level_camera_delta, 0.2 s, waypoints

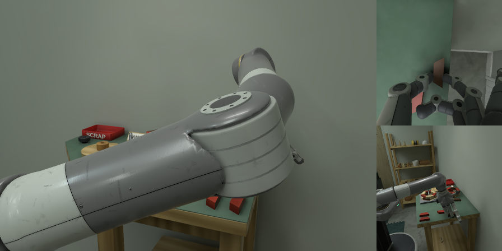R 182 309 762, 9 96 25, 94 -1 -33, 18, tips 0 -25 176, 30 126 155, 0 17 177, -30 -25 119. Camera 336, 0 25 97, 100 -1 0

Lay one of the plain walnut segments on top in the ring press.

R500493500500500500485t500511495i500500501m500488496r500500500
